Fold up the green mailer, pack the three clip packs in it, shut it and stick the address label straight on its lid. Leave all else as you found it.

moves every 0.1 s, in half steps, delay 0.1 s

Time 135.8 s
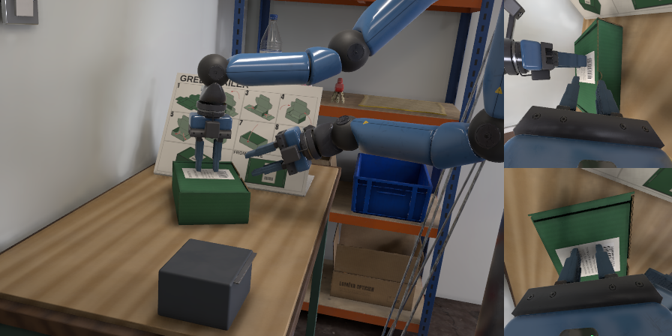C516 R476584530497600500598503521030e555510545 L503576521412542521541591490040e605535449

R512510450 L537470490
R503520481 L513490496
R500516500 L500500500
R499508502498500499540
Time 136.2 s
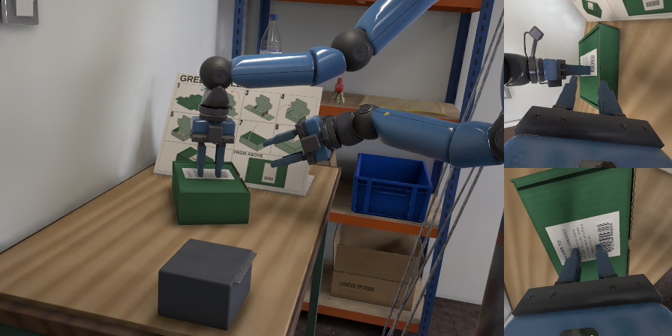C516 R478585520497600500598503521029e555509540 L511570519412542521541591491040e609535443

R501500503500500500540
R501490503500500500540
R500488500500500500540
R500492500500500500529
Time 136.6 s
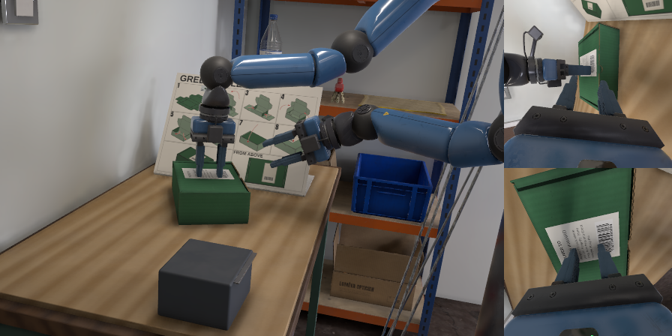C516 R478585520497600500598503521043e556511541 L511570519412542521541591490040e609535443

R502506501
R500518500
R500516500
hold
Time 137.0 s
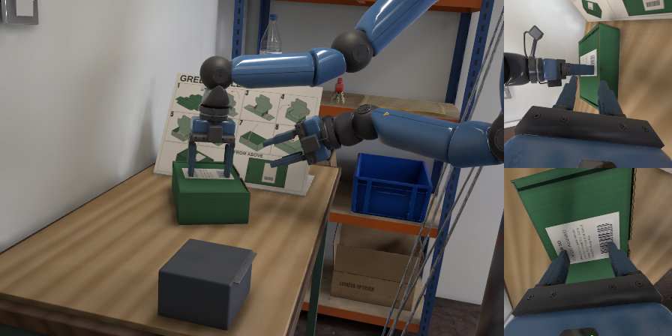C516 R478585520497600500598503521072e555510541 L511570519412542521541591490040e609535443

R502500501
R501490507
R491488538
R487492565
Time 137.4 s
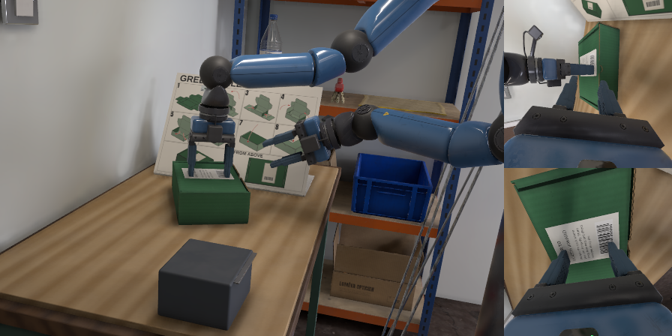C516 R478585521497600500598503521072e556511541 L511570519412542521541591490040e609535443

R489506551
R495520518
R499516502
R501510498
